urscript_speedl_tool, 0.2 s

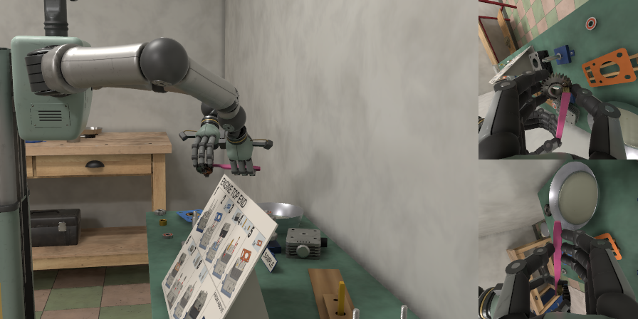R 24 293 1593, 18 69 70, -8 72 -69, 7, tips 0 -14 144, 23 12 146, 0 11 145, -23 9 145. L -102 300 1617, -6 73 -69, 18 68 71, 44, tips 0 29 145, 23 -23 145, 0 -33 147, -23 -25 146. Base. Camera 512, 0 17 99, 100 -1 0

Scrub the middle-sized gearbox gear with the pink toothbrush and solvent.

speedl(in_tool([-0.032, -0.002, -0.009, 0.00, 0.00, 0.00]), a=5) # right
rq_move(255) # right
set_thumb([0.000, 0.000, 0.000]) # right
set_index([0.000, 0.000, 0.000]) # right
set_middle([0.000, 0.000, 0.000]) # right
set_ring([0.000, 0.000, 0.000]) # right
speedl(in_tool([0.000, 0.000, 0.000, 0.00, 0.00, 0.00]), a=5) # left
rq_move(197) # left
set_thumb([0.000, 0.000, 0.000]) # left
set_index([0.000, 0.000, 0.000]) # left
set_middle([0.000, 0.000, 0.000]) # left
set_ring([0.000, 0.000, 0.000]) # left
set_base([0.000, 0.000, 0.00])
